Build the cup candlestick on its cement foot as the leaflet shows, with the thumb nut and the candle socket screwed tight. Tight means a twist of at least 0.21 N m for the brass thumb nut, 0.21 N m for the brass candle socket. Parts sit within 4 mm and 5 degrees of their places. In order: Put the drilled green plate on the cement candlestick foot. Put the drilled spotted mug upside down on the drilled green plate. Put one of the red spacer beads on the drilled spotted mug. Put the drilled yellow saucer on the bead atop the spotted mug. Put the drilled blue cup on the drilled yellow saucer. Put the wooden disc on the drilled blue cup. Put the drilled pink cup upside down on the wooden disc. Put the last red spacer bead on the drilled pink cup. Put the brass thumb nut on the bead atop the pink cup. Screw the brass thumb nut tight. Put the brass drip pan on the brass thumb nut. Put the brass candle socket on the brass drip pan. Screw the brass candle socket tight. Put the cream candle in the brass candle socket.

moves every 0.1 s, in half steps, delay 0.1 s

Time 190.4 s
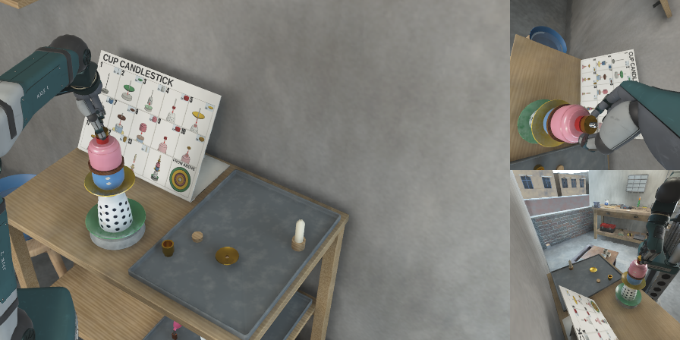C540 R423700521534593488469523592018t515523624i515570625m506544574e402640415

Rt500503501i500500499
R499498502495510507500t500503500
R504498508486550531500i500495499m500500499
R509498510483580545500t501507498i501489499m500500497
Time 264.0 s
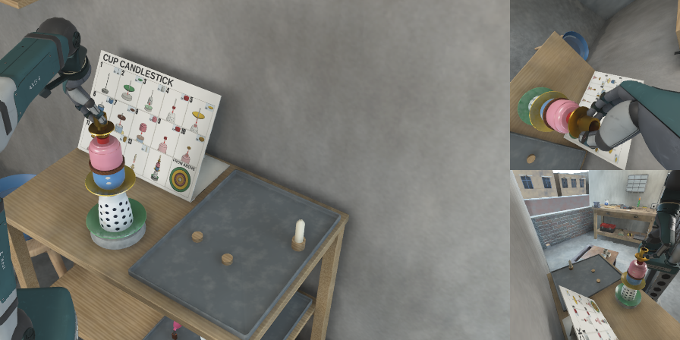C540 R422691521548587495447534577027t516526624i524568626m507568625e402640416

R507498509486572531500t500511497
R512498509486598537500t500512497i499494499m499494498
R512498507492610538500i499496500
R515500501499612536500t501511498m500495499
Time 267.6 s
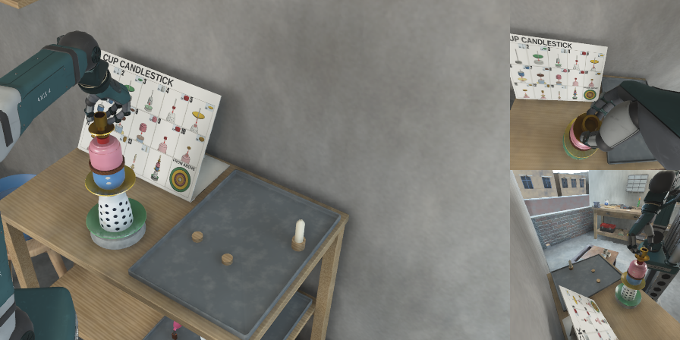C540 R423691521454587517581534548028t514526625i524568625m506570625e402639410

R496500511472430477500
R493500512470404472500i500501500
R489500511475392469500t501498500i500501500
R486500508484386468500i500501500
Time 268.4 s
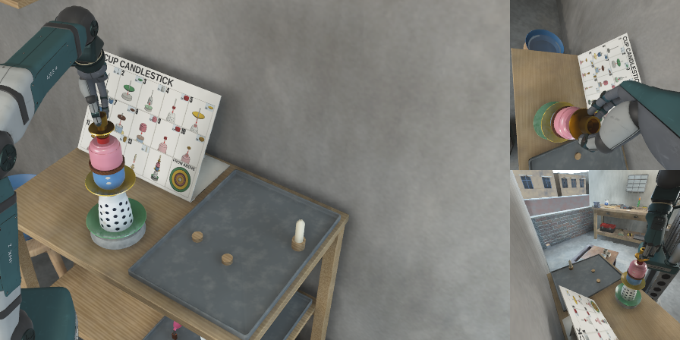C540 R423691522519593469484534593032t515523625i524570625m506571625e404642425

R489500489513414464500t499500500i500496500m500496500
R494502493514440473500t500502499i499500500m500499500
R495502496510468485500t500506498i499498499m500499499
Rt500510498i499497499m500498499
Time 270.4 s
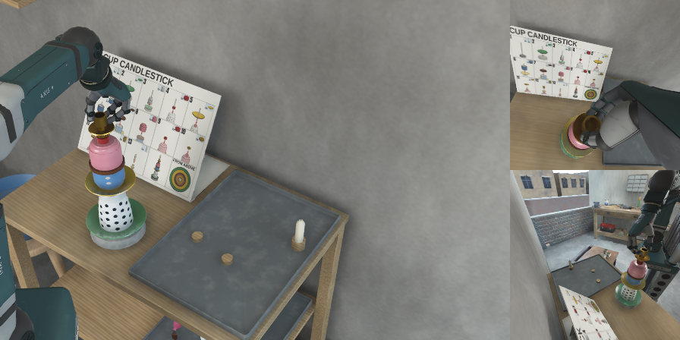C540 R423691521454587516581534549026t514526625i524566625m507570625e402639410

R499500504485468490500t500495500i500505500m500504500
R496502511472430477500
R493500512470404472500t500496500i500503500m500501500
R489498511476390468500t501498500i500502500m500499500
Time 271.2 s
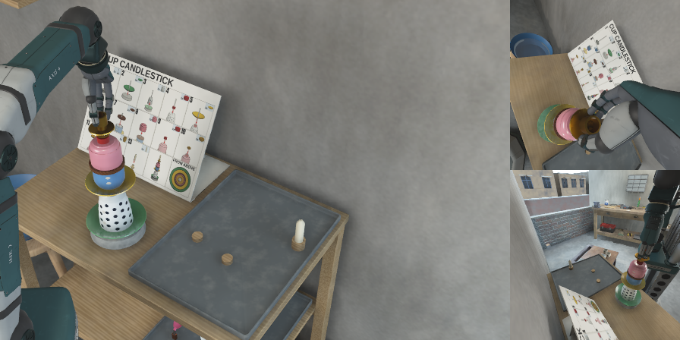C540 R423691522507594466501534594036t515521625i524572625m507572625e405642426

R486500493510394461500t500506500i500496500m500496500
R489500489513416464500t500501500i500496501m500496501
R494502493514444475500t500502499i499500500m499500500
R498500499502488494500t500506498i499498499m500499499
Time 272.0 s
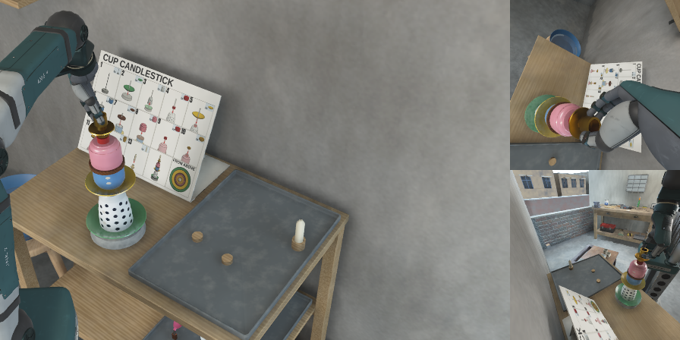C540 R422691521530592476470533589026t514527624i524567625m506568625e403641421

R514500503497614535500m500495499
R513500499505614534500
R513500494512614532500i499498500
R511502489520612533500
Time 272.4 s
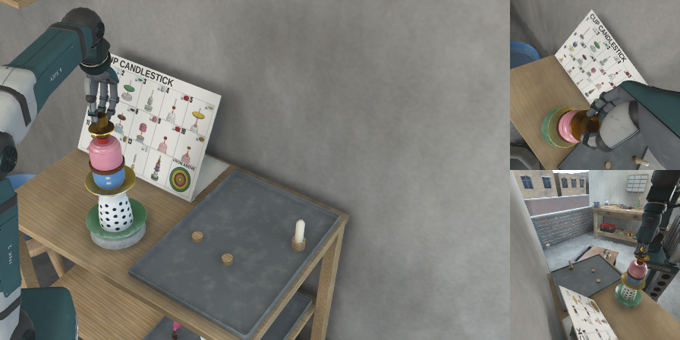C540 R423691522481594472537534587026t514526624i524566624m506569625e405642425

R509502486527608531500t502509499m500496499
R507502486528588528500t501502500i500499500m500498500
R504504489523558519500t500498500i500501499m500501500
R501502496505512504500t500496500i500503500m500503500
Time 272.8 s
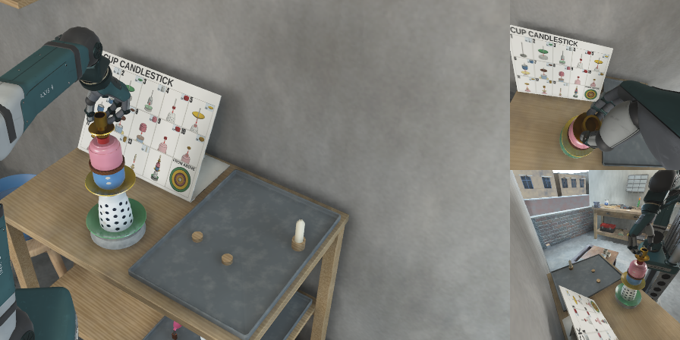C540 R423691521455588512579534551026t514527624i524567625m506570625e403640413

R499500504485470490500t500496500i500503500
R496500511472430479500
R493500512470404472500
R490500509475392469500t500498500i500502500
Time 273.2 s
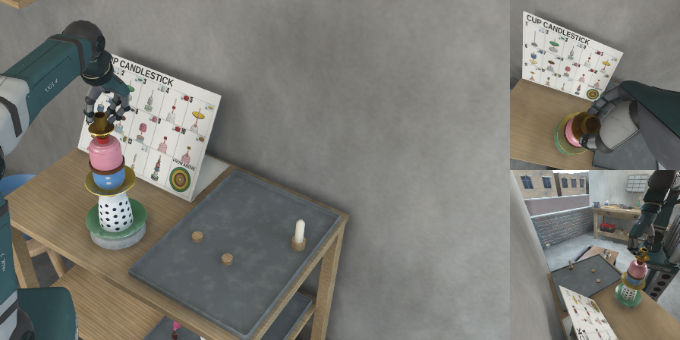C540 R423691521463592489564534569033t514523624i524570625m506572625e404640417

R487500506484388468500i500502500
R486500503491386467500t501499500i500502500
R485500499497386467500t501505500i500496500m500495500
R485500494505388463500i500496500
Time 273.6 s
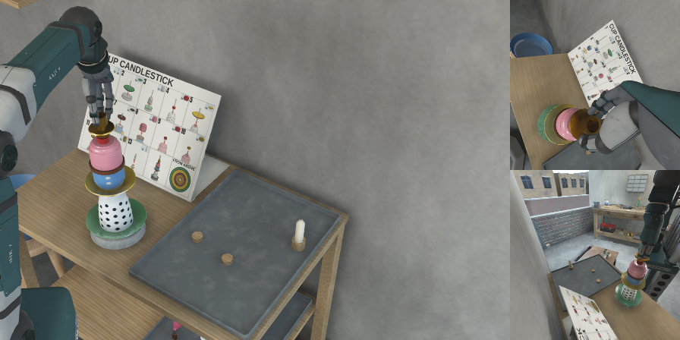C540 R423692522507594466501534594035t515521624i524572625m506572625e405643426

R486500493510394461500m500495500
R488500491513416464500t500499500i500496500m500496500
R492502493514444475500t500503499i500499500m500499499
R499500497502488494500t500508498i499498499m500498498
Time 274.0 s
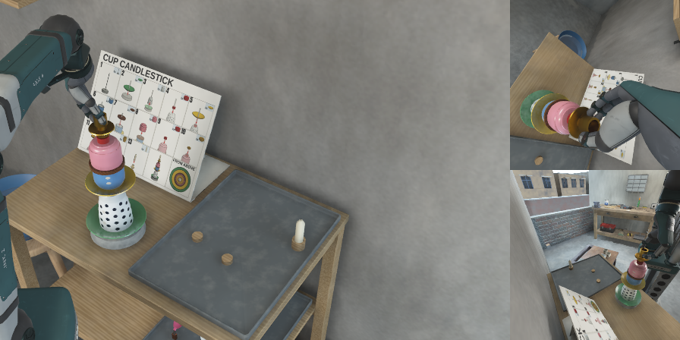C540 R422692521547588493448534579028t516524624i524568625m506567625e402641418

R503498503490532515500t500511498i499497499m500498499
R507498509486572531500t500506499i499497499
R511498511488598538500t500507499i500497500m500496500
R512500507492610538500t500508498m500496499
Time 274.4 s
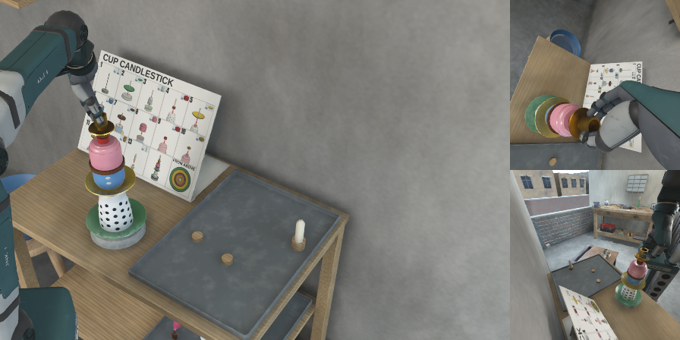C540 R422691521530592476470533589026t515526624i523567625m506568625e403641421

R515500501497612535500t501509498m500495499
R514500497505612532500t501511497i500498499
R514502492512612532500m500494498
R511502489520612531500
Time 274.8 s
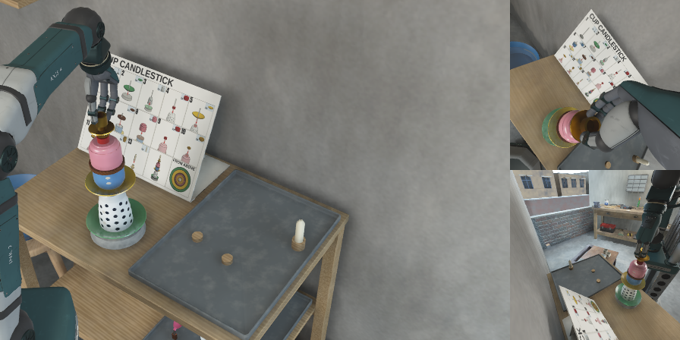C540 R423691522481594472537534586025t514526624i524566625m507568625e405642425

R509502486527608531500t502508499m500495499
R506502485529586526500t501502500i500499500m500498500
R502504488525560520500t501499500i500501500m500501500
R501504492515532512500t501496500i500503500m500503500
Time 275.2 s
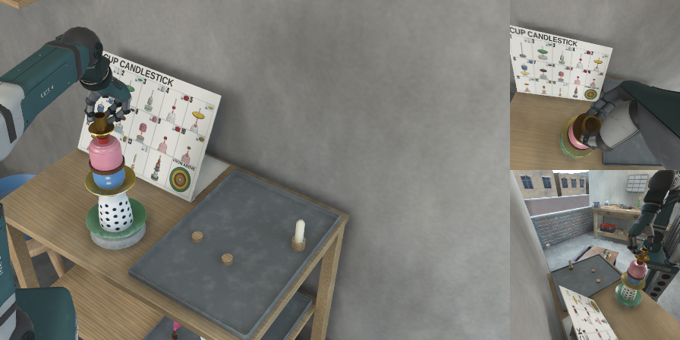C540 R423691521454588513579534551026t514526624i524566625m507569625e403640413

R500502496t501496500i500504500m500503500
Rt500497500
hold
R500500500498496499500
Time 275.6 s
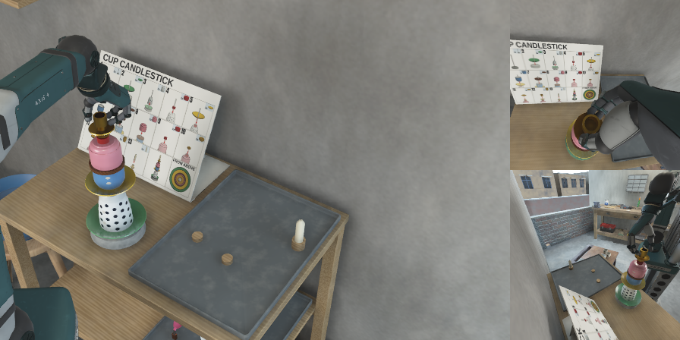C540 R423692521453586521583534545034t514522624i524570625m507572625e401639408

R501500503490480492500
R500498506480456486500
R498498512472428477500t500499500
R493500512470404472500i500502500
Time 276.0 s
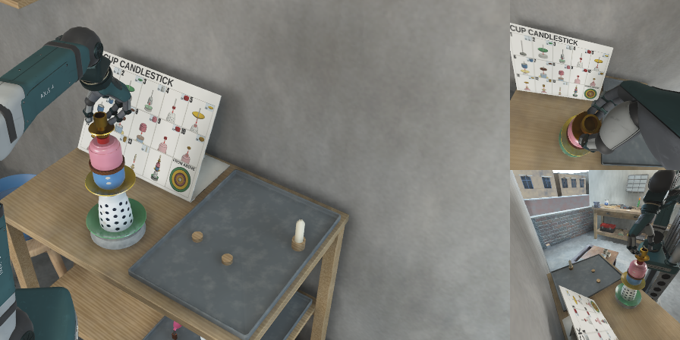C540 R424691521460591496569533564034t514522624i524570625m507573625e404640416

R489500511475390469500t501499500
R486500508484388468500i500502501
R487500501493388467500
R485500499497386467500t500505500i500497500m499495500
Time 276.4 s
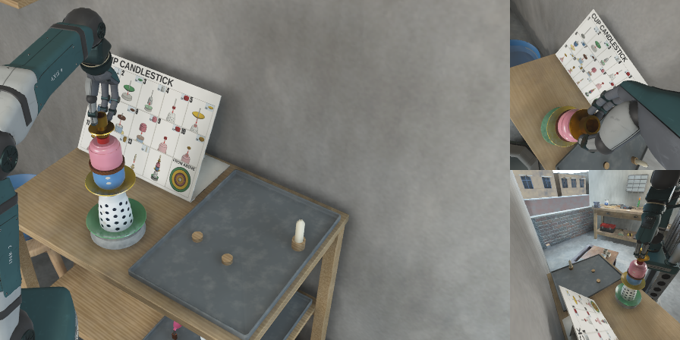C540 R423692522494594467519534592036t515521624i524572625m507573625e405642425

R485500494503388463500i500495500
R486500493510394461500i500495500m500495500
R489500489515416465500t500504500i500495500m500496500
R492500493514444475500t500502500i499499500m500499500
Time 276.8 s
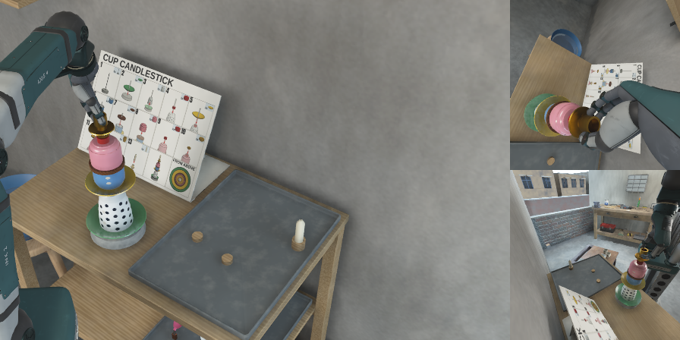C540 R422692521541590486456534583028t515525624i524569626m506568625e403641421

R498500499502488494500t500506499i499497499m500498499
R503500503490532515500t501510497i499495498m500496498
R508500507486572531500i499494498
R510498508486596537500t501511497i499493498m500494498
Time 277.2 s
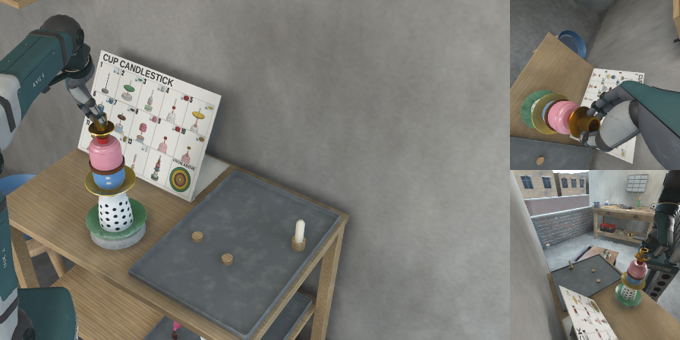C540 R422692521540590484457534584026t515526624i524568625m506567625e402641418

R513498505492608538500t501510498i500495499m500495499
R515500501499612536500t501512498m500494499
R514500497505614534500t501512497
R514500492512614532500i499497500
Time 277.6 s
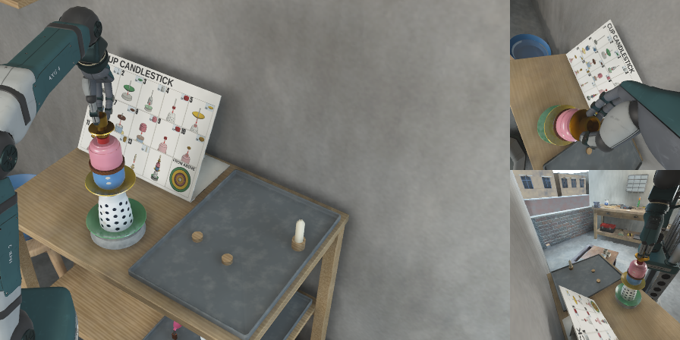C540 R423691522493594467521533592026t515526624i524566625m506568625e405642425

R511502489520612531500
R507502486527606531500t502509498i499498500m500495499
R506504485526586527500t501503500i500499500m500498500
R502504488521556518500t501498500i501501499m500500499
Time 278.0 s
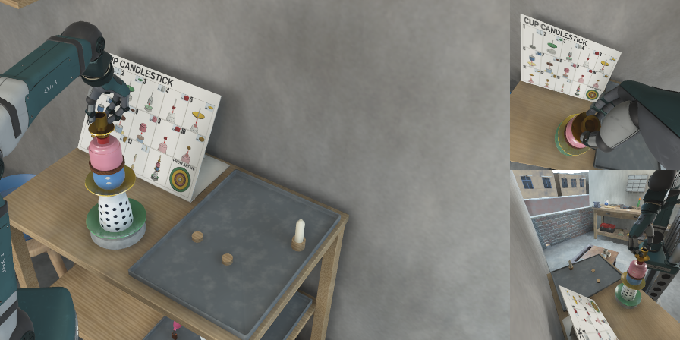C540 R423691521457590504574533558026t514526624i524566625m506569625e403640416

R501502496505512504500t500496500i501503499m500503500
R499500504485468490500t500495500i500505500m500504500
R496500511472428477500
R493500512472404472500t500497500i500502500m500501500
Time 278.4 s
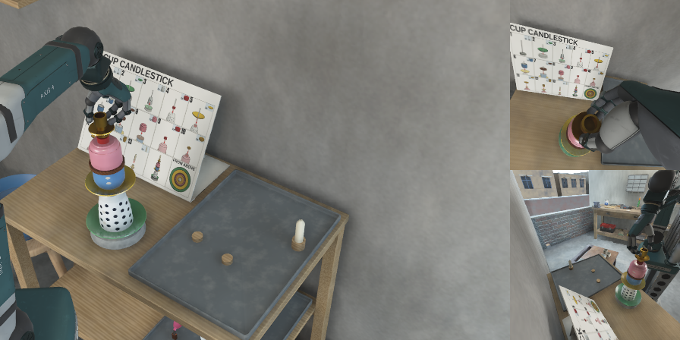C540 R423692521457590502574534559033t514522624i525570625m506572625e403640413

R489498511478392468500i500501500
R486500508484388468500t501499500i500501500
R486500503490386469500t501500500
R485500499495386466500t501505500i499496500m500495500
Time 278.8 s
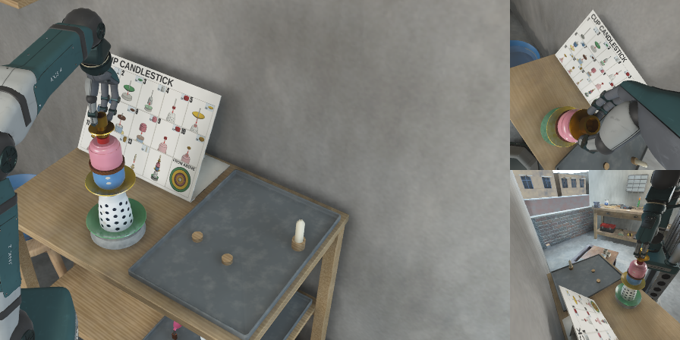C540 R423692522501594466510534594037t515520624i524572625m506572625e405642426

R485500494505388463500
R486502491510394461500t500505500m500495500
R489502489513416464500t500504500i500501500m500496500
R492500493514444475500t500501500m500499500
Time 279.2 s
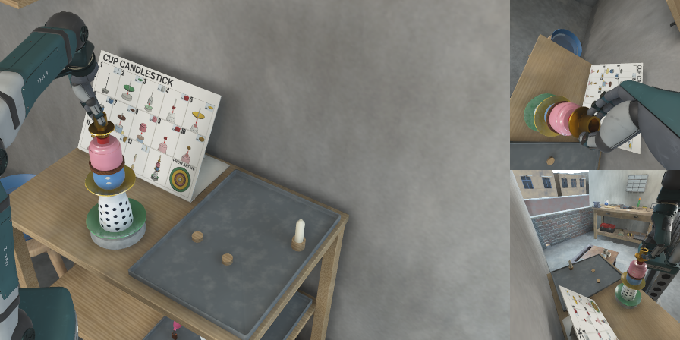C540 R422692521541590486456534583028t515525624i524569625m506568625e403641421

R497500497502488494500t500503499i500498500m500498499
R503498503490532515500t500507498i499495499m500497498
R507498509486572531500m500495498
R510498508488598538500
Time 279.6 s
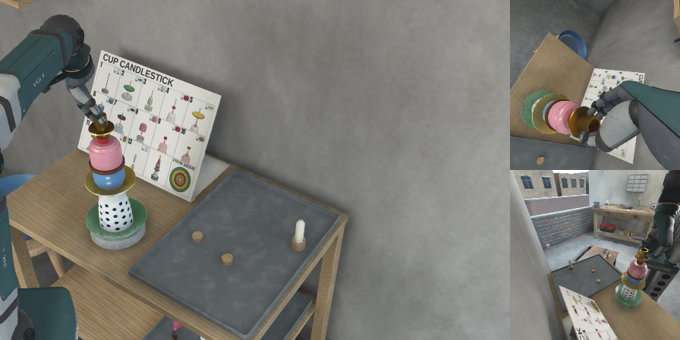C540 R422692521540590484457534584026t515526624i524568625m506567625e402641419

R513498505492610538500i500498500
R515500501497612535500t502508499i500498500
R514500497505612532500t502509498m500495499
R514500492512612532500t502511497i500497499m500494498
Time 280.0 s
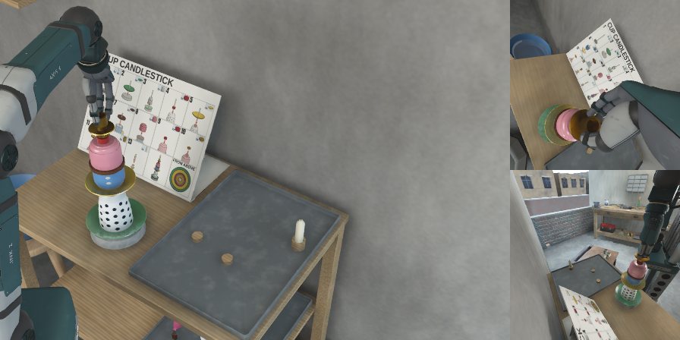C540 R423691522492594467521534592026t514526624i523567625m506568625e405643426

R511502489520612531500
R507502486527606531500t502508499i500498500m500495499
R505502487529586526500t501503500i499500500m500498500
R502502490523558519500t501499500i500502500m500501500
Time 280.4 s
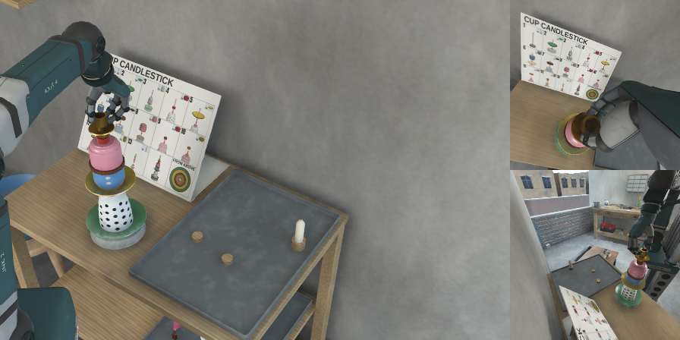C540 R423691521457590503574534558026t514526624i524567625m506568625e403640416

R501502496505512504500t500496500i500504500m500503500
R499500504485468490500t501496500i500504500m500503500
R496500511472430477500m500502500
R493500512470404472500t500498500
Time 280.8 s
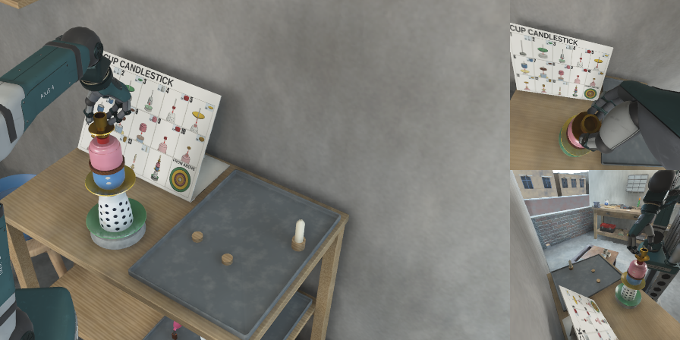C540 R423692521457590502574534558033t514523624i524571625m506571625e403640413

R490500509476390468500i500501500m500501500
R486500508484386468500t500499500
R486500503491388467500
R485500499497388467500t501505500i500496500m500495500
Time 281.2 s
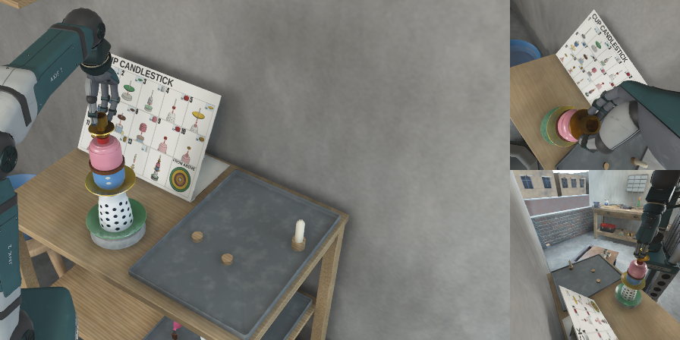C540 R423692521494594467519534592036t514521624i524572625m506573625e405642425

R485500494505388463500
R486500493510394461500t500505500
R488500491513416464500t500504500i500501500m500496500
R492502493514440473500t500503499i500499500m500499499
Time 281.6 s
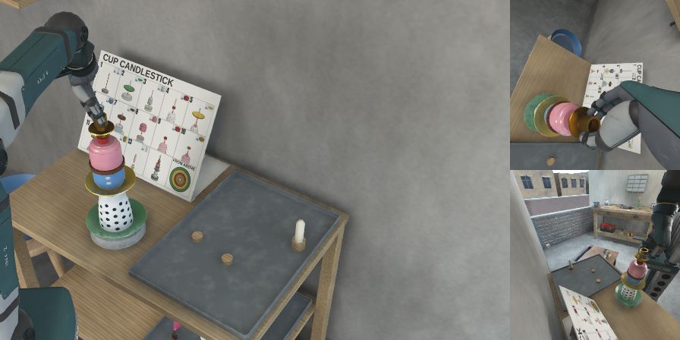C540 R422692521541590485456534583028t515525624i524569625m506568625e403641421

R496502494508468484500t500507498i500496499m500497499
Rt500511497i499494499m500496498
Rt499509498
R500498500500500500500t499510498i499494499m500495499
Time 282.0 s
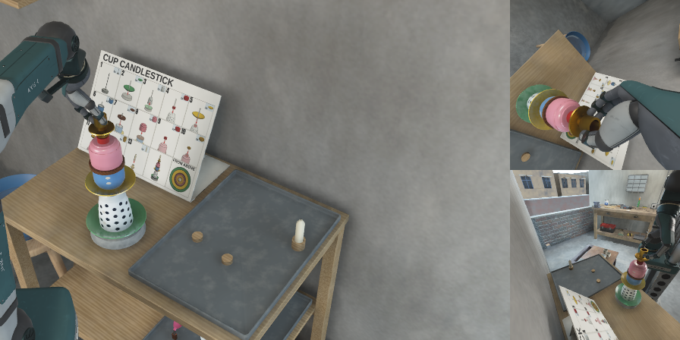C540 R422692521551586500443534575026t516527624i523569625m506567625e401640414

hold
R500500500499504502500
R503498503494520511500
R506498507488542521500
R510498508486572531500
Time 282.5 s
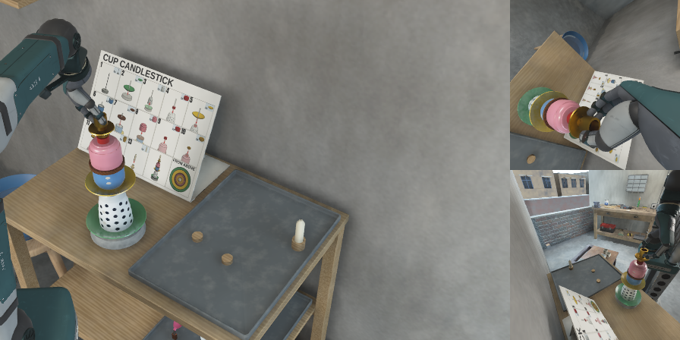C540 R422692521546588492449534579025t516527624i523568625m507567625e402640416

R512498509486596537500
R515500506492608540500
R515500501497612535500i500497499
R515500495505614534500
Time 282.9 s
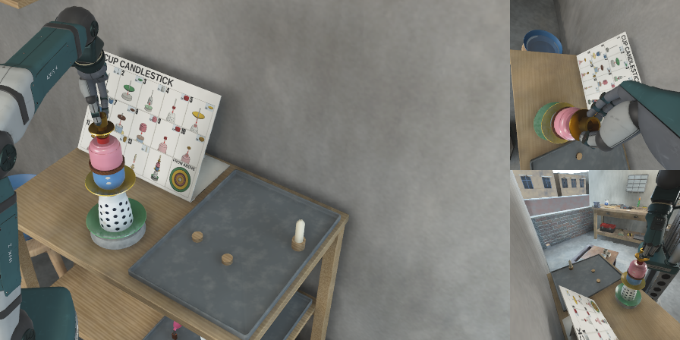C540 R423691522499594466512534593025t514526624i523566625m506568625e405642426

R514502492512614532500
R511502487520612531500
R510502485527606531500t502508498i500499500m500495499
R506502485529584526500t501502500i500499500m500498500
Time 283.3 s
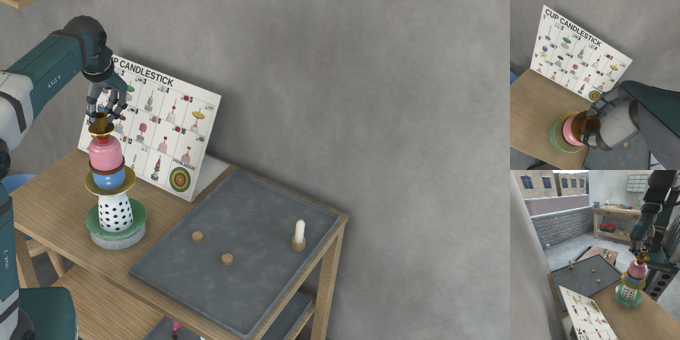C540 R423692521459591498571533562025t514527624i524566625m507568625e403640416

R504502489523556517500t500498500i500501500m500501500
R501502496505512504500t500496500i500503500m500503500
R499500504485468490500t500495500i500504500m500505500
R496500511472430477500
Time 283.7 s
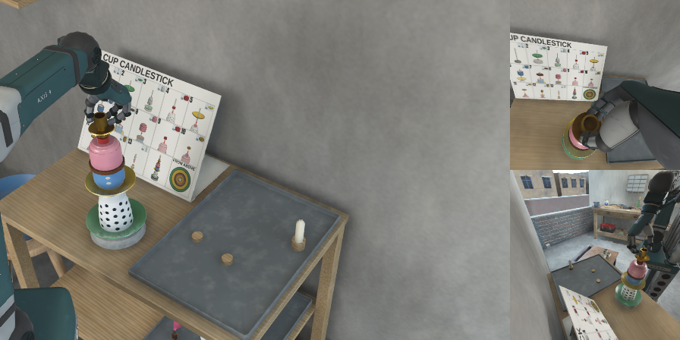C540 R424692521456589507577534555032t514523624i524569625m507571625e403640413

R493500512470404472500t500497500m500501500
R489500511475392469500i500501500
R486500508484388468500t501499500i500502500
R484500503491386467500t501500500
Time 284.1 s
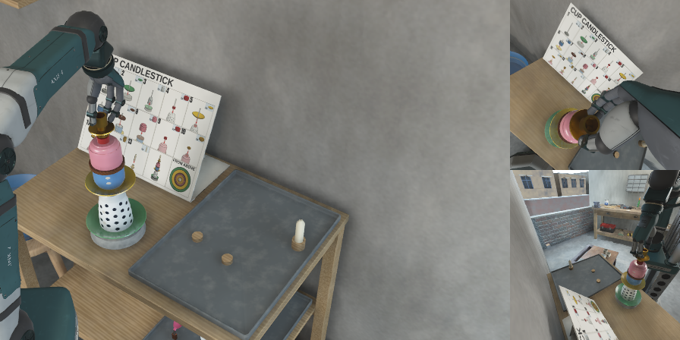C540 R423692522482594471536534587036t514521624i524571625m507573625e405642423

R484500498497386467500t501506500i500497501m500495500
R485500494505388463500
R488500491510394461500i500496500m500495500
R489500489513416464500t500501500i500499500m499500500
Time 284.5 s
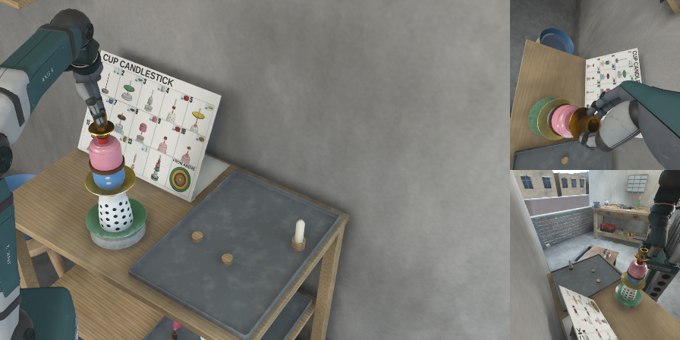C540 R423692521532592477468533589029t515525624i524569626m507569625e404642423

R492500493512444474500t500504499i499496499m499498499
R498500499502490494500t500508498i499494499m500496499
R502500505492532516500t501511497i499493498m500495498
R507498509486572531500m500495498
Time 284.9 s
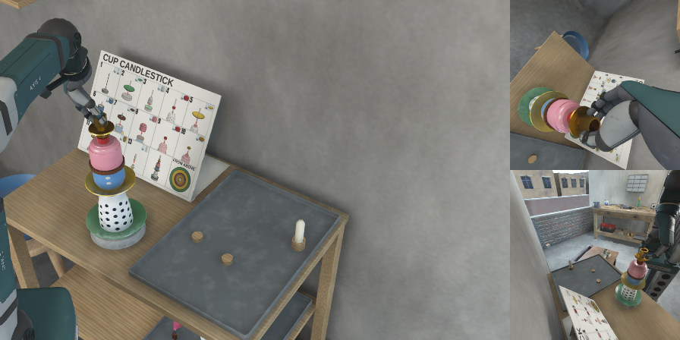C540 R422692521546588492449534579026t515527624i524569626m506567625e402640416

R512498509486598537500t501511497i499494498m500495498
R513498505492608538500i499495499
R515500501500612534500
R514500497507614533500t501512497m500495499
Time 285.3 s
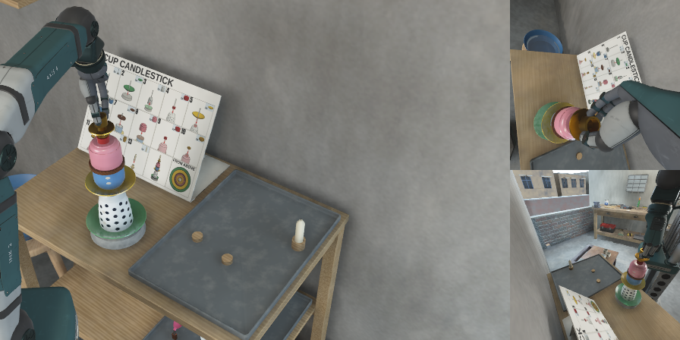C540 R423692522505594466503534594025t515526624i524566625m506567624e404642425

R514500492512614532500
R511500489518612532500
R507502486527606531500t501509498i500498499m500496499
R505502487529586526500t501503500i500499500m500498500
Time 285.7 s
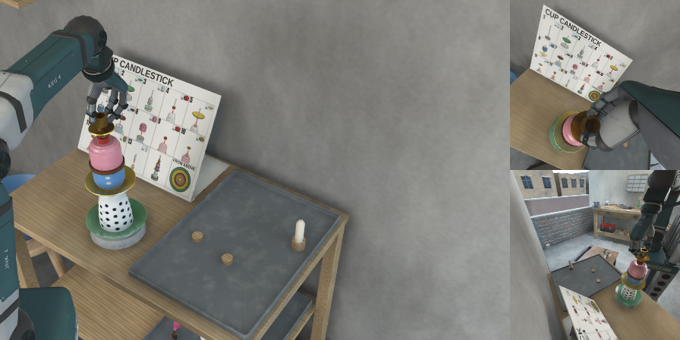C540 R423692521462592491565533568026t514526624i524566625m506568625e404641420

R502502488523556519500t501499500i500501500m500501500
R501502498503512503500t501497500i500503500m500502500
R499500504485468490500t501496500i500504500m500503500
R496500511472430477500
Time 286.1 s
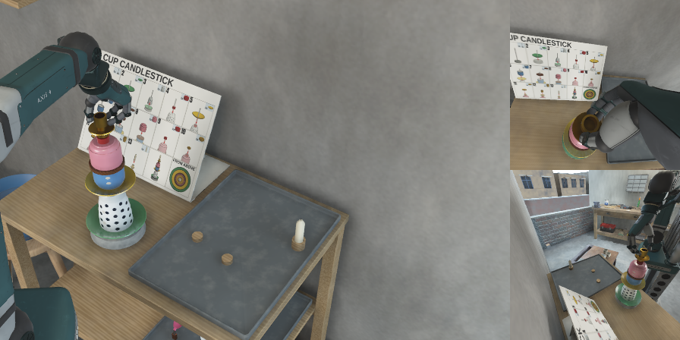C540 R424692521455588512579534551030t514524624i524569625m506570625e402639410

R493500512470404472500t500497500
R489500511475390469500i500502500
R486500508484386468500t500499500m500501500
R484498503491386467500
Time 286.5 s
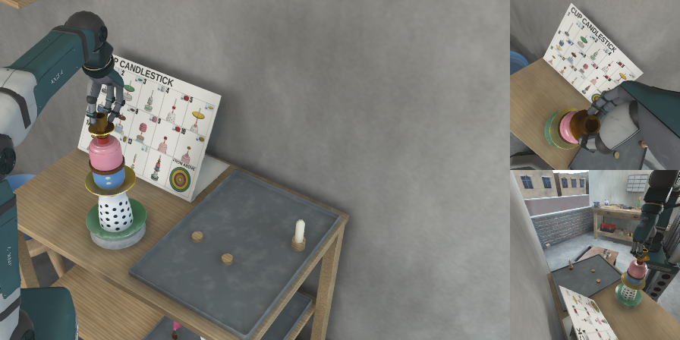C540 R423692522482594471535534587035t515521624i524571625m506572625e405642423

R485500499497388467500t500505500i500496500m500496500
R487500495505390463500
R486502491510394461500t500505500i500496500m500496500
R489500489513414464500t500504500i500496500m500496500
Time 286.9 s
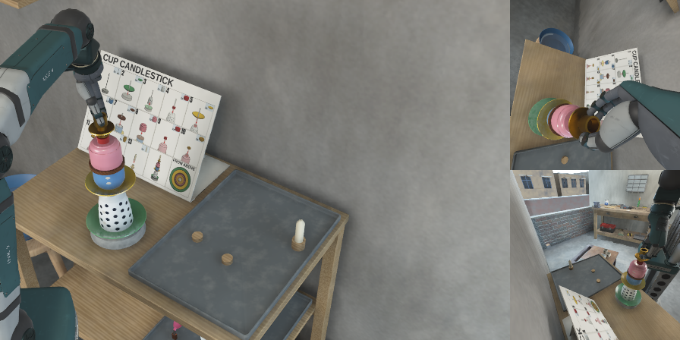C540 R423692521532592477468533589029t515525624i524569625m506569625e404642423

R492500493512444474500t500502500i500499500m500499500
R498500499502490494500t500506498i499497499m500498499
R503500503492532516500t501511497i499495498m500496498
R507498509486572531500
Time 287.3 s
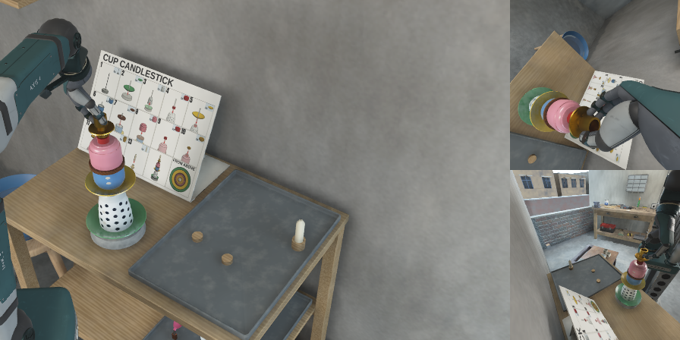C540 R422692521546588492449534579027t515527624i524569625m506568625e402640416

R512498509486596537500i499494499m500495499
R513498505492608538500t501510498
R515500501499612536500i500496500
R514500497506614534500
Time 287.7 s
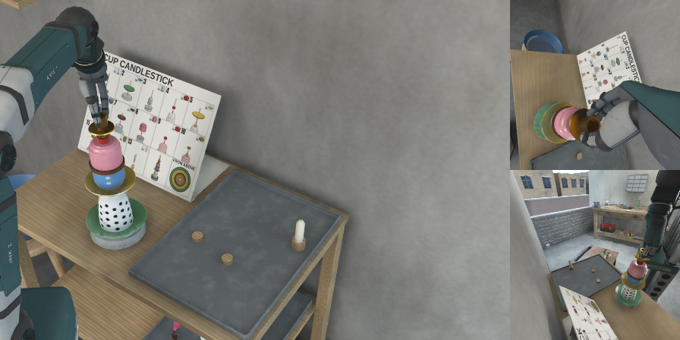C540 R423692522505594466504534594025t515527624i523566625m506568625e404642425

R514500492512612532500
R511502489520612533500
R509502486527606531500t501508498i499499500m500495499
R506502485528586528500t501503500i500499500m500498500
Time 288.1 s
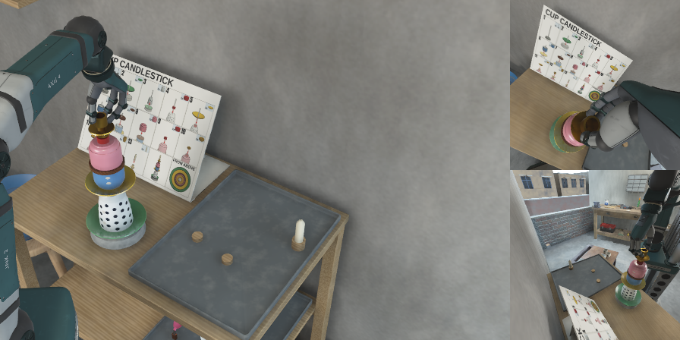C540 R423692521459591498571533563025t514527624i524566625m507568625e403640416

R502504488525560520500t501499500i500501500m500501500
R501504492515532512500t501496500i500503500m500503500
Rt501495500i500505500m500505500
Rt500496500m500503500
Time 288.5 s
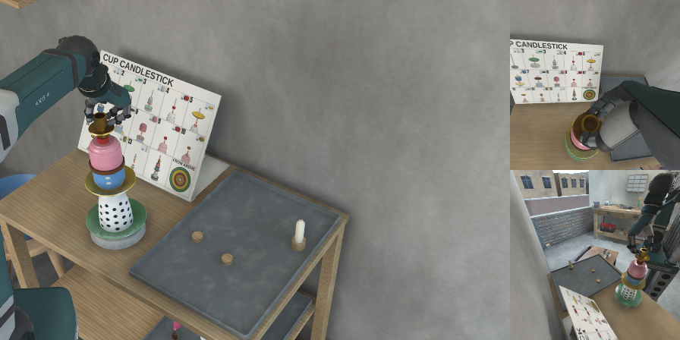C540 R423692521453586521583534545030t514524624i524568625m507571625e402639408

R500500500t500497500i500503500
R500498500498496499500m500499500
R500498504490478492500m500499500
R499500508480456486500t501500500i500501500
